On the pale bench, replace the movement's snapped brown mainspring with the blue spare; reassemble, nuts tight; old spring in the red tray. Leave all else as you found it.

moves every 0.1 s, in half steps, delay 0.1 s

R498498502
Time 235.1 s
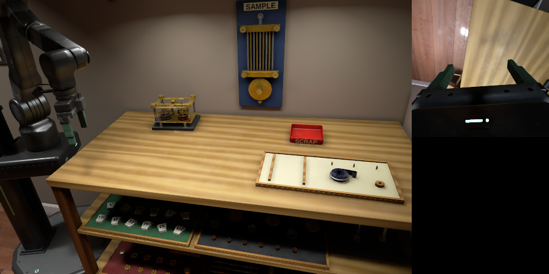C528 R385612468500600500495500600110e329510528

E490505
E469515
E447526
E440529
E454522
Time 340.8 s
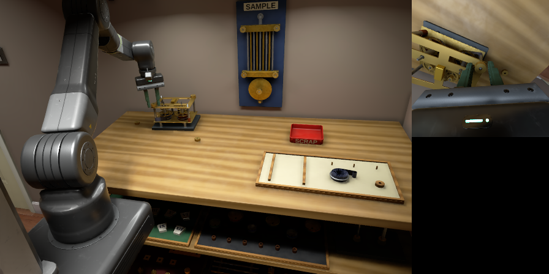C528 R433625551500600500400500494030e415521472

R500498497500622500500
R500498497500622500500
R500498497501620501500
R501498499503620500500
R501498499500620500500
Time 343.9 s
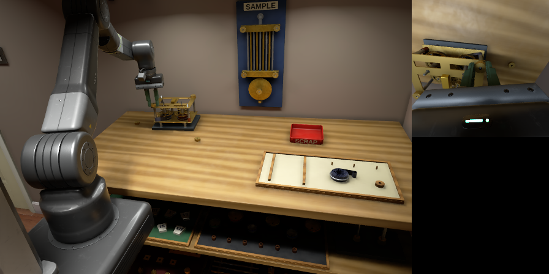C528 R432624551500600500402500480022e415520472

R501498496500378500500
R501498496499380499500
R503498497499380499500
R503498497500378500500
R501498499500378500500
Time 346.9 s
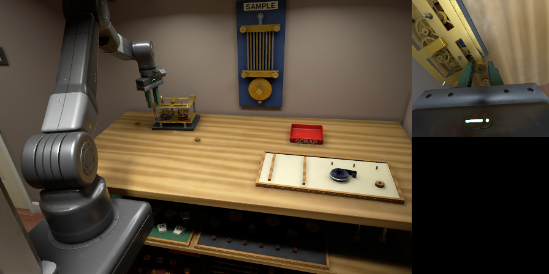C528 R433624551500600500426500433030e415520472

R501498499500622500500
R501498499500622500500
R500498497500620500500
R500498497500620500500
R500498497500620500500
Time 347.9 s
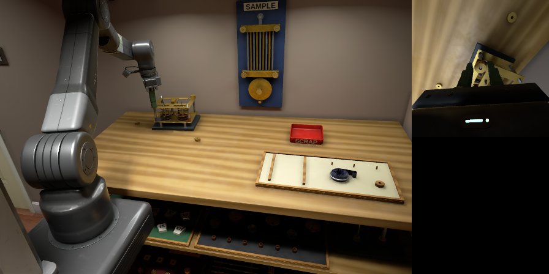C528 R433624551501600500494500600030e415520472

R500498497501612501500
R501498499501572501500
hold
R500498497500504500500
hold
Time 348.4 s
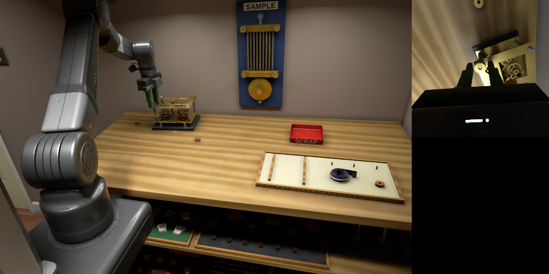C528 R433624551500600500546500589030e415520472

hold
R501498499500500500470
hold
hold
hold
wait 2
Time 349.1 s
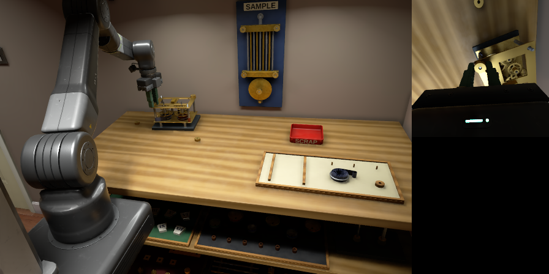C528 R433624551500600500546500589023e415520472

R499498499500492500500
R499498499500450500500
R499498499500404500500
R499498499500384500500
R500498497500380500500
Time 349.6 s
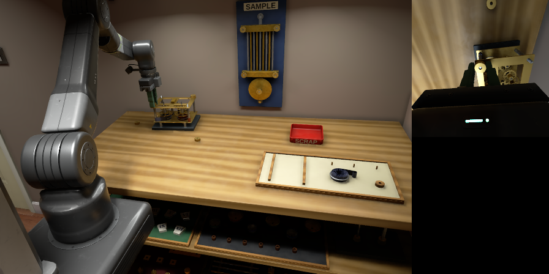C528 R433624551500600500501500600023e415520472

R500498497500378500500
R500498497500380500500
R500498497500380500500
R500498497500378500500
R500498497500378500500
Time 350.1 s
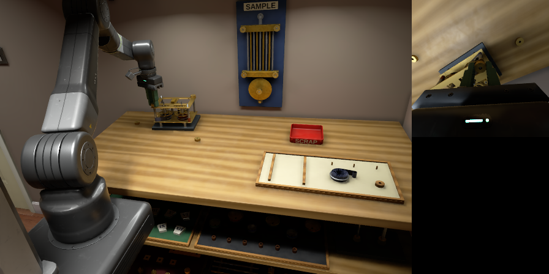C528 R433624552500600500410500545023e415520472

R500498497500380500500
R501498496500380500500
R501498496500380500500
R501498496500380500500
R501498496500378500500
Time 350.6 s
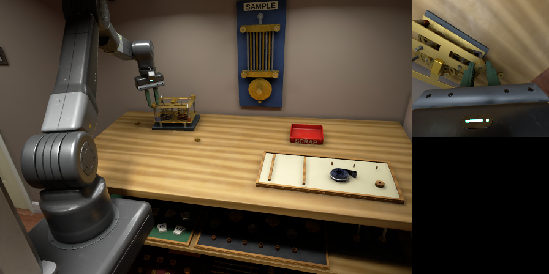C528 R432624552500600500421500439023e415520472

R501498496500378500500
R503498497499380499500
R503498497499380499500
R503498497500378500500
R503498497500378500500
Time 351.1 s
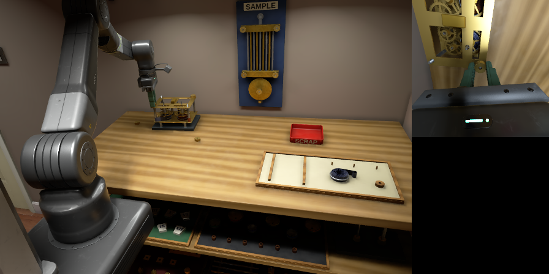C528 R432624551500600500521500402023e415520472

R503498497500380500500
R501498499500380500500
R501498499500388500500
R501498499500428500500
hold
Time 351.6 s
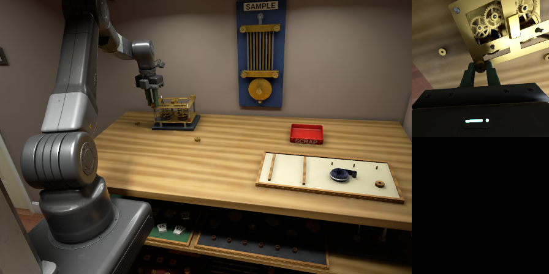C528 R432624551500600500595500469023e415520472

hold
hold
R501498499500500500510
R501498499501500499508
hold
R501498499500500500500
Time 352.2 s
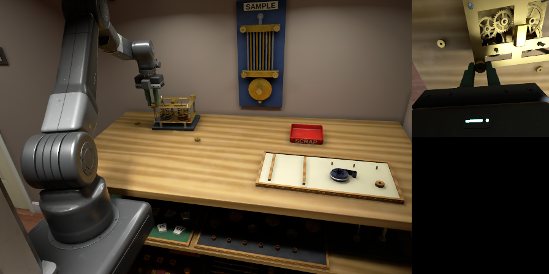C528 R432624551500600500597500474026e415520472

hold
hold
R500498497500528500500
R500498497500574500500
R501500499500608500500
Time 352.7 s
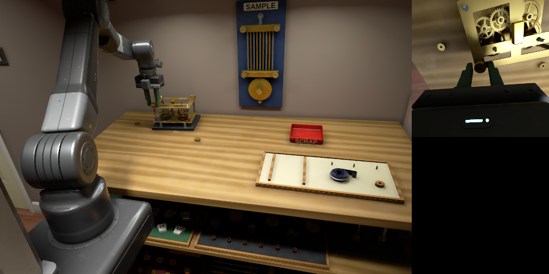C528 R433624551500600500587500451031e415520472

R501500499500620500500
R500498497500620500500
R500498497501620499500
R500498497501622499500
R500498497500622500500
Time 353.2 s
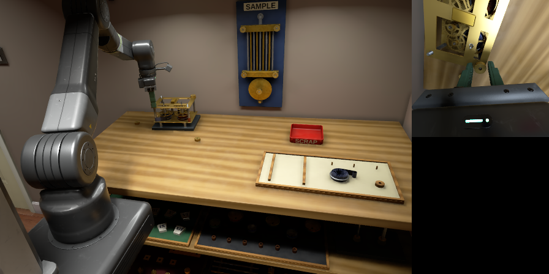C528 R433624551501600500495500400031e415520472

R501498499500620500500
R501498499500620500500
R500498497501620501500
R500498497501620501500
R500498497500622500500
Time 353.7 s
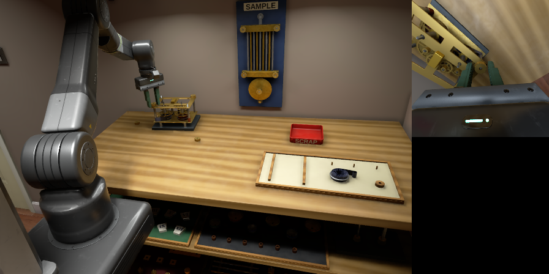C528 R433624551500600500408500461031e415520472

R500498500500622500500
R499498499500620500500
R500498497500620500500
R500498497500620500500
R501498499501620501500
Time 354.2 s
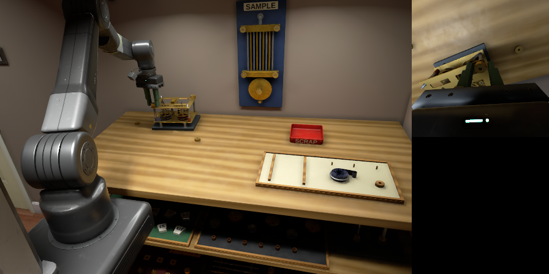C528 R432624551500600500425500566031e415520472

R501500499501622501500
R500498497500622500500
R500498497500620500500
R500498497501620499500
R501498499500594500500
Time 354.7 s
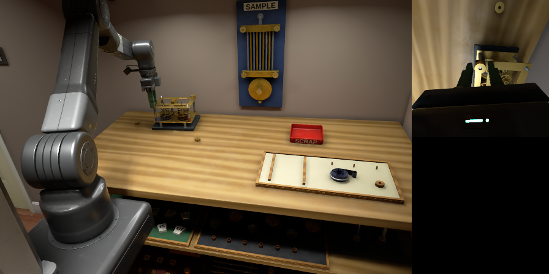C528 R433624551500600500527500596031e415520472

R500498497500546500500
hold
hold
R501498499500500500500
hold
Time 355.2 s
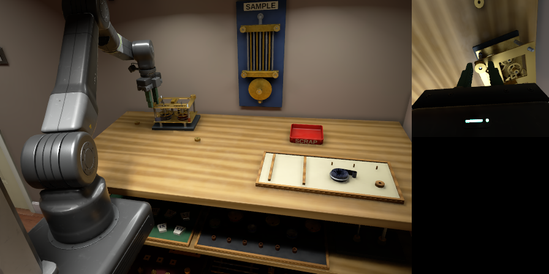C528 R433624551500600500546500589031e415520472

hold
R500498497500500500470
hold
hold
hold
hold
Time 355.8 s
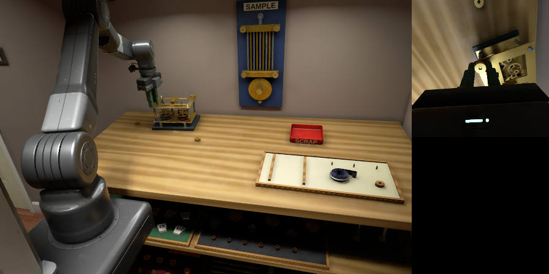C528 R433624551500600500546500589022e415520472

hold
R500498497501474501500
R500498497501426501500
R500498497500392500500
R500498497500380500500
R500498497500378500500
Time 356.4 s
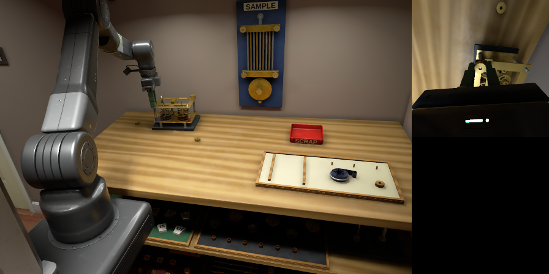C528 R433624551500600500479500598022e415520472

R500498497500380500500
R500498497500380500500
R500498497500378500500
R500498497500378500500
R500498497500380500500
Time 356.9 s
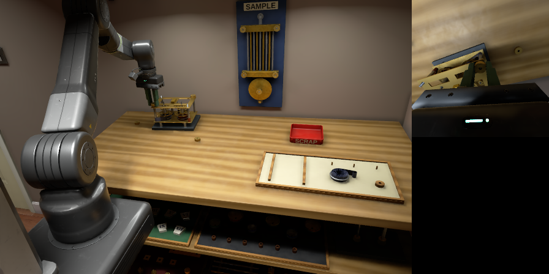C528 R433624551500600500403500523022e415520472

R500498497500380500500
R500498497500380500500
R501498496500378500500
R501498496500378500500
R503498497500380500500
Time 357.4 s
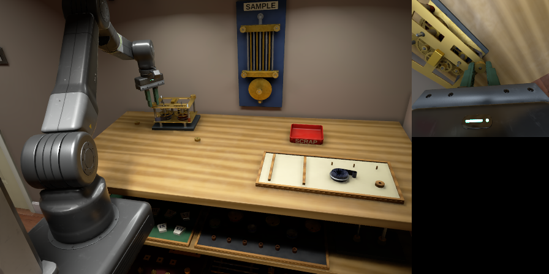C528 R432624551500600500437500423022e415520472

R503498497500380500500
R501498499501380499500
R501498499501378499500
R501498499500378500500
R501498499500380500500
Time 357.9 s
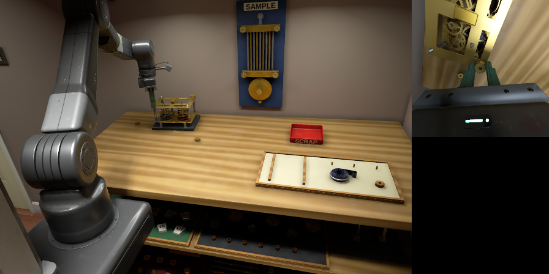C528 R432624551500600500542500409022e415520472

R501498499501380499500
R501498499501378499500
R501498499500406500500
R501498499500454500500
hold
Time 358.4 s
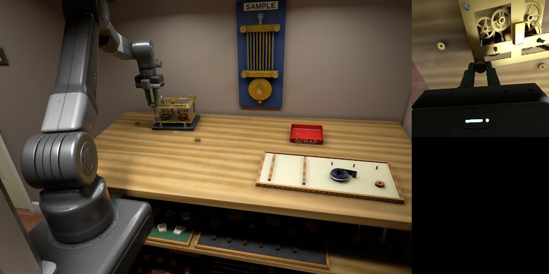C528 R432624551500600500596500474022e415520472

hold
R501498499500500500510
R501498499500500500508
hold
hold
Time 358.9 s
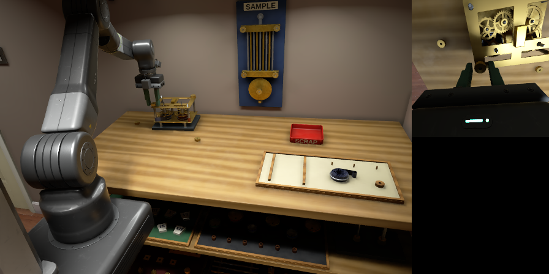C528 R433624551500600500597500474032e415520472

R500498497501508499500
R500498497501550499500
R500498497500594500500
R500500497500616500500
R500500497500620500500
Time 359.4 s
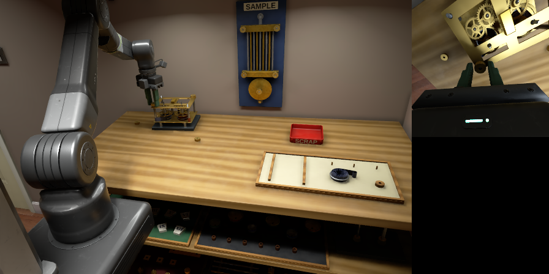C528 R433624551500600500567500426030e415520472

R500498497501622501500
R501498499501622501500
R501498499500620500500
R500498497500620500500
R500498497500620500500
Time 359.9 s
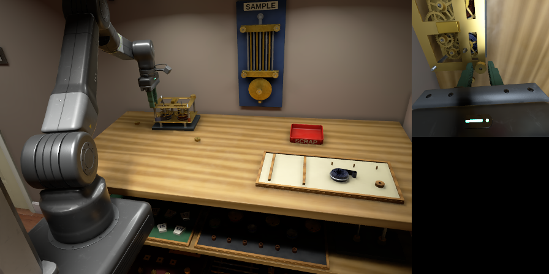C528 R433624551500600500462500407030e415520472

R500498497500620500500
R500498497500622500500
R500498497500622500500
R501498499500620500500
R501498499500620500500
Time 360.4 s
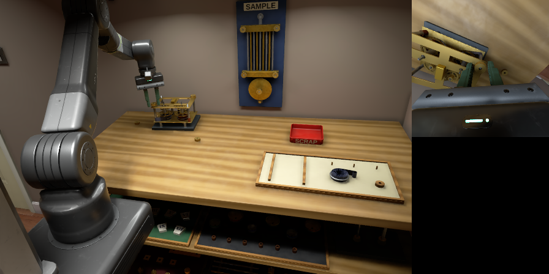C528 R433624551500600500400500494030e415520472

R500498497500620500500
R500498497501620501500
R500498497503622500500
R501498499500622500500
R499498499500620500500
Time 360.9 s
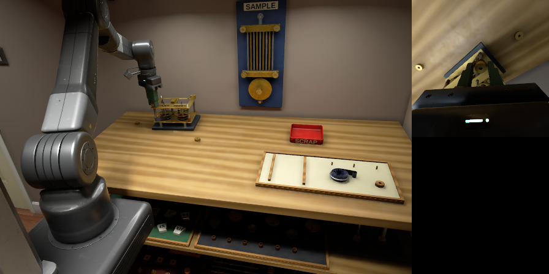C528 R433624551500600500451500587030e415520472

R501500499500620500500
R500498497500620500500
R500498497500622500500
R500498497503622500500
R501498499503612500500
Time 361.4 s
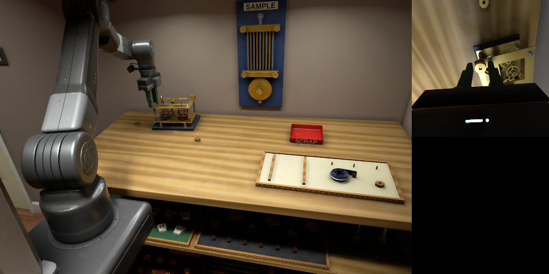C528 R433624551500600500557500582030e415520472

R501498499500570500500
R501500499500526500500
hold
hold
R500496497500500500470
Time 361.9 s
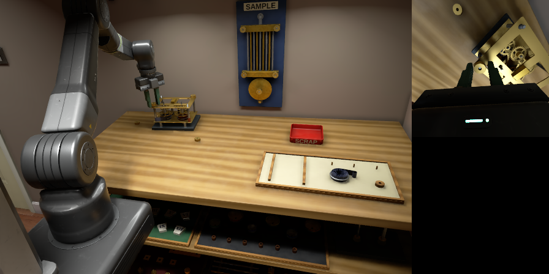C528 R433624551500600500580500560030e415520472

hold
R500498497
hold
hold
hold
R501500499500492500500
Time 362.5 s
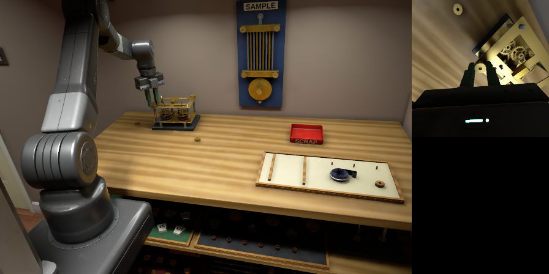C528 R433624551500600500580500560022e415520472

R501498499500450500500
R501498499500404500500
R501498499500384500500
R500498497500380500500
R500498497500380500500
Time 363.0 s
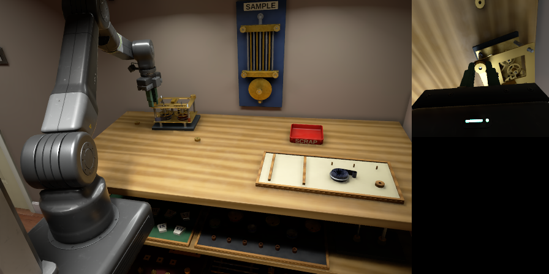C528 R433624551500600500524500597022e415520472

R500498497500378500500
R500498497500378500500
R500498497500380500500
R500498497499380499500
R501496499499380499500
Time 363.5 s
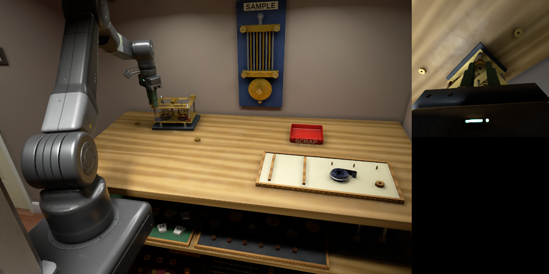C528 R433624551500600500423500564022e415520472

R501496499500378500500
R501496499500378500500
R501496499500380500500
R500496497500380500500
R500496497500378500500
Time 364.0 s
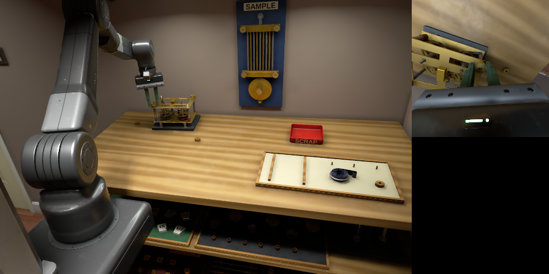C528 R433624551500600500409500458022e415520472

R501496499500378500500
R501496499500380500500
R501496499500380500500
R501496499500380500500
R501494499500378500500
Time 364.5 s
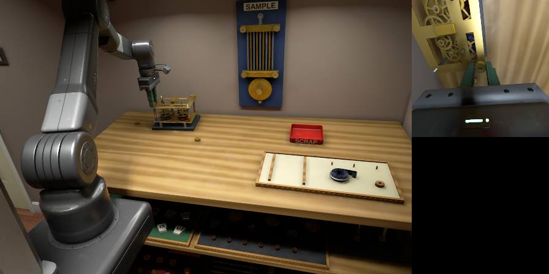C528 R432624551500600500498500400022e415520472

R501494499500378500500
R501494499500380500500
R500496497500380500500
R500498497500388500500
R500498497500428500500
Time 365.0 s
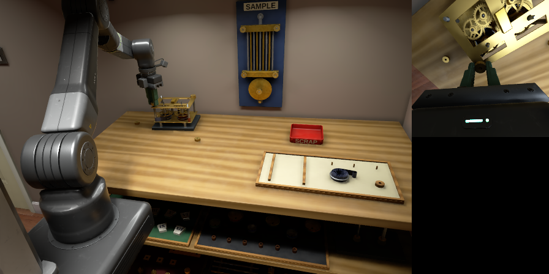C528 R433623551501600500589500454022e415520472

hold
hold
hold
R500490497
R499480496
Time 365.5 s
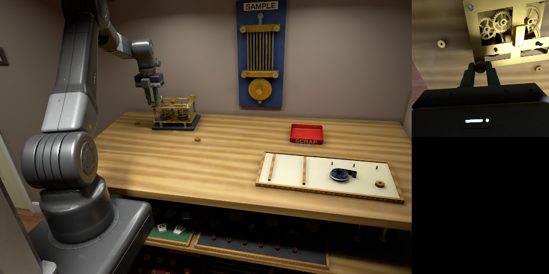C528 R433623551501600500597499474022e415520471

R489472489500510500500
R476470481500526500500
R462476476500556500500
R455488471500584500500
R458500471500598500500
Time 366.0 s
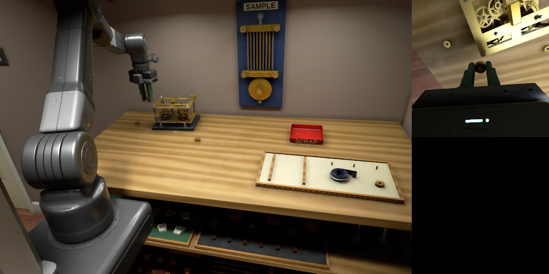C528 R425617547501600500579500439022e411514466

R463506474501600501500
R469510477501602501500
R470514479500602500500
R472520480500602500500
R473524481500602500500
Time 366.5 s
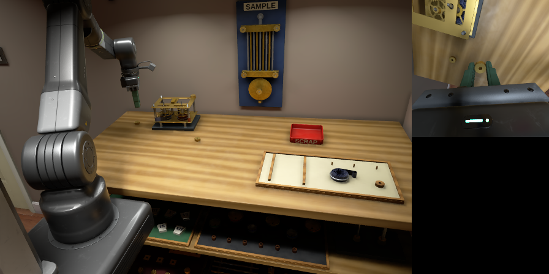C528 R416621541501600500497500400022e406511464

R476528481500602500500
R479530484500602500500
R483532486501602501500
R485534487501602501500
R487536490500602500500
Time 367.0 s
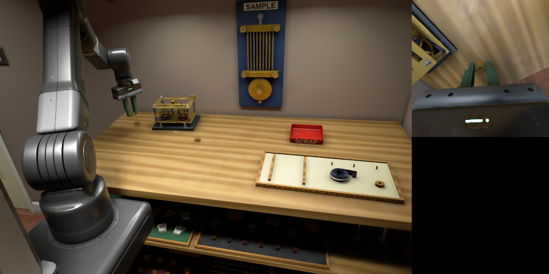C528 R411630538500600500417500444022e403513465

R489540491500600500500
R490552490501596501500
R492562491501586501500
R496564493500554500500
R499560496500522500500
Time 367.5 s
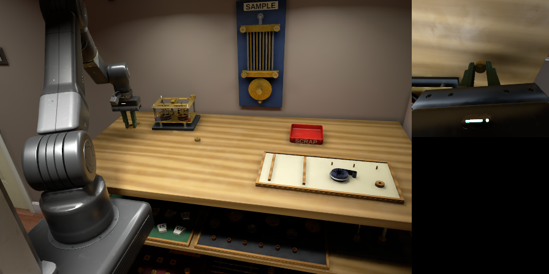C528 R408644536500600500402500518022e401520471

R500544497
R501526499
R501514499
R501506499
R501506499
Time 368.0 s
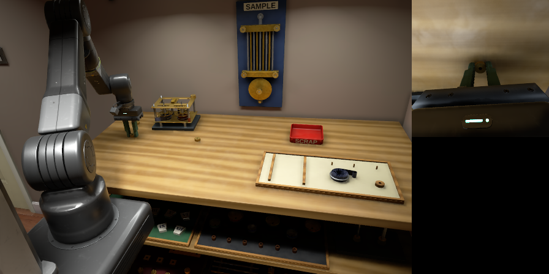C528 R408651536500600500402500520022e401524474

hold
hold
R501498499
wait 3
R500498497500500500512
hold
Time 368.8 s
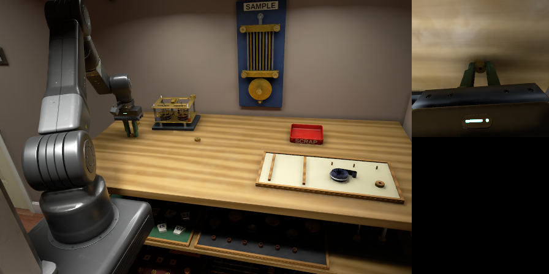C528 R408651536500600500402500520022e401524474

hold
hold
hold
hold
R501492499
R501482499
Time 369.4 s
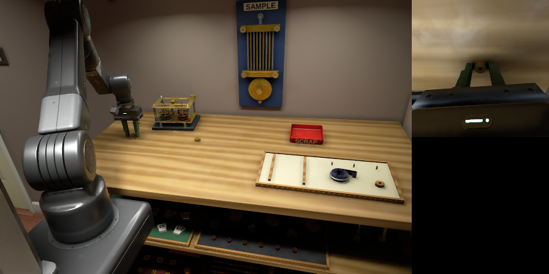C528 R408651536500600500402500520034e401524474

R503460497500502500500
R506436497500508500500
R516410504500526500500
R528396511500546500500
R549396522500570500500
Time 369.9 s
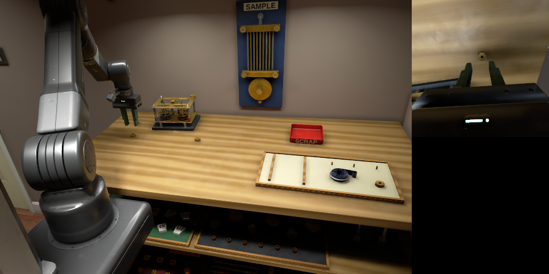C528 R411632537500600500408500538034e403514466

R566406530500588500500
R583422539500598500500
R594440544500602500500
R603458547500604500500
R607470549501604499500
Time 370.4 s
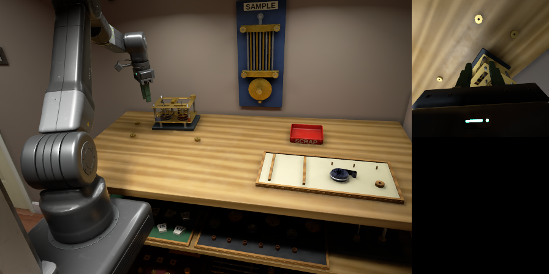C528 R434613548500600500472500596034e415514467

R610484549501604499500
R610496549501600499500
R609506550501588499500
R604514549501570499500
R589520542501544501500
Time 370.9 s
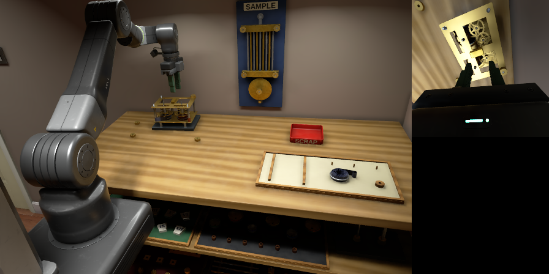C528 R463613562500600500553500585034e430532478

R571524532501524501500
R548522520
R528520511
R511512506
R503508500
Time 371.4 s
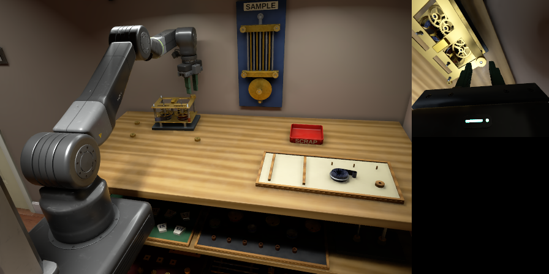C528 R475619568500600500562500578034e437547484

hold
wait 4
R499498499
hold
R497498497
hold
